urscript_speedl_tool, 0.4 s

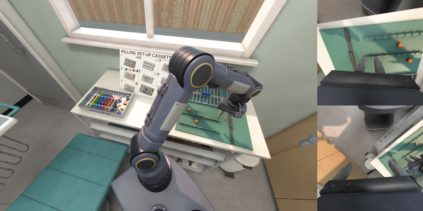R 449 312 67, 0 100 0, -62 0 78, 110. L 350 529 334, -1 100 0, -89 -1 45, 24. Base. Head 52 52. Camera 621, 0 78 62, 100 0 0

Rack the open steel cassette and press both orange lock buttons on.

speedl(in_tool([0.000, -0.002, 0.000, 0.00, 0.00, 0.00]), a=5) # right
rq_move(0) # right
speedl(in_tool([-0.052, -0.168, 0.053, 0.00, 0.01, -0.38]), a=5) # left
rq_move(199) # left
set_base([0.000, 0.000, 0.000])
set_head([0.00, 0.00])
